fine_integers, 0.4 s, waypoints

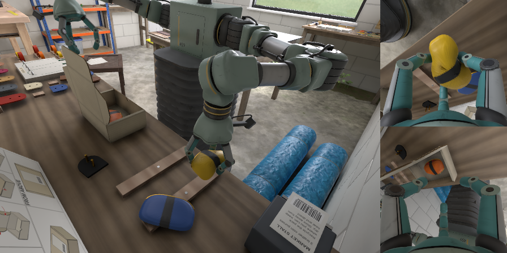R 524 -108 1031, 1 37 -93, -80 -55 -23, 73, tips 0 -44 147, 39 22 147, -39 23 147. L 457 449 862, 0 0 -100, 5 100 0, 50, tips 0 39 147, 26 -15 146, -26 -15 146. Base. Camera 768 664 1242, -59 -55 -59, -71 70 6
52405,-10780,103050,-24872,12559,2229,7292,0,-4425,14666,3853,2219,14652,-3856,2253,14661,45736,44940,86164,838,31400,-16,5025,0,3899,14680,2619,-1487,14637,-2624,-1507,14604,0,0,0

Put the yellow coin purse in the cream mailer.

52394,-10826,103057,-24814,12603,2222,7306,0,-4446,14609,3833,2263,14623,-3853,2238,14723,45736,44940,89164,1158,31410,-26,4869,0,3793,14615,2584,-1411,14625,-2549,-1458,14594,-57,-23,2
